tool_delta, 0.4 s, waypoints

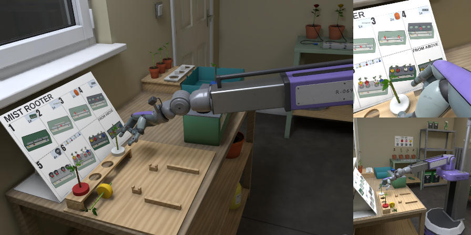R -199 522 923, -62 67 -42, -56 0 83, 32, tips 15 12 122, 15 82 123, 6 36 87, -8 31 79, -18 32 70. Camera 616, -2 44 90, 100 5 0

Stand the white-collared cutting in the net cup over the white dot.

R494501547500500500500t500500500i500500500m500500500r500500500l501500499
